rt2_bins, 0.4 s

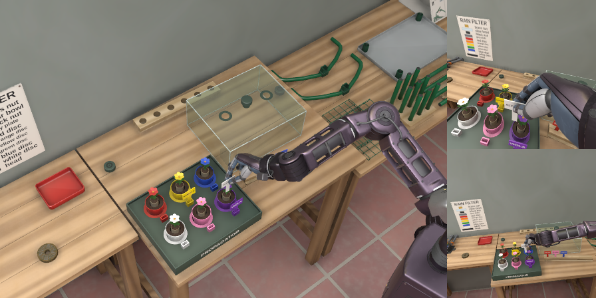R 607 40 202, 33 48 -81, 90 -41 12, 0, tips 13 33 104, 20 42 106, 5 44 105, -9 35 48, -18 34 43. Base. Camera 143 793 1511, 33 -50 -80, -81 -58 3

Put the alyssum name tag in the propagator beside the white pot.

0 145 217 118 126 127 136 255 128 128 128 128 128 128 128 128 128 128 128 128 128 128 128 128 128 128
